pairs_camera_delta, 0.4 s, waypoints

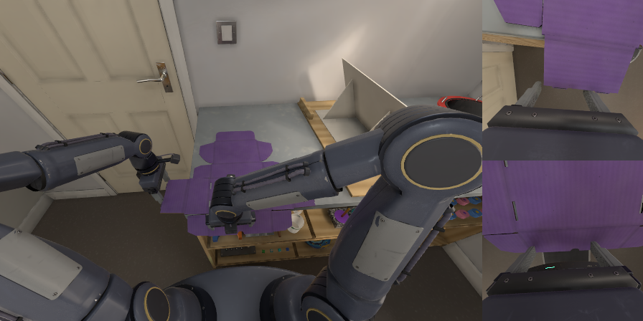R -31 204 570, -1 56 83, 100 -7 6, 110. L -280 105 655, 5 67 74, 10 74 -67, 84. Base. Head -4 48. Camera 560, 0 -67 -74

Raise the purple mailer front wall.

R: position x=+4 y=-7 z=+8 rotation rx=+3.9 ry=+0.2 rz=+0.6 | L: position x=+6 y=-10 z=+9 rotation rx=+0.5 ry=+0.7 rz=+0.7
